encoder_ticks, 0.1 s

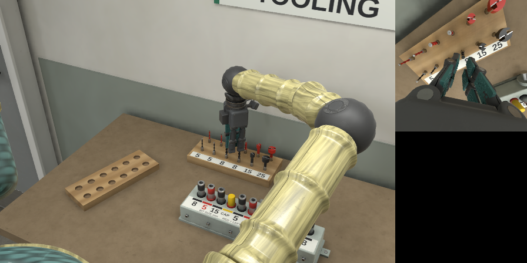R joints 113 44 52 76 -68 -74 -79, 883 -409 103, 0 0 -100, -98 -22 0, 18. Torso joints 624. Base. Camera -268 -241 942, 83 -4 -56, -5 -100 -2
3332,2547,2640,2910,1273,1204,1144,18,624,0,0,2048

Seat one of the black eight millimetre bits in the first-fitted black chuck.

3320,2544,2633,2910,1272,1222,1145,18,624,0,0,2048
